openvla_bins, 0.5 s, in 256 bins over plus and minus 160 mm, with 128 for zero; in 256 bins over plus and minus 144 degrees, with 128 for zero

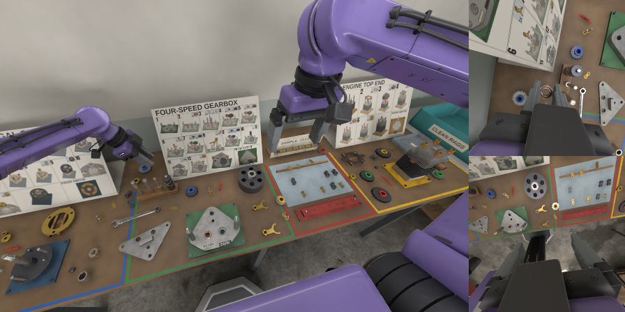R 133 -35 385, 0 66 75, 97 -18 16, 94. L -321 14 649, 37 53 77, 25 74 -63, 27. Base. Camera 634, 0 -66 -75

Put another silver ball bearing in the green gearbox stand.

128 128 128 128 128 128 255 124 161 92 128 128 128 3 128 128 128
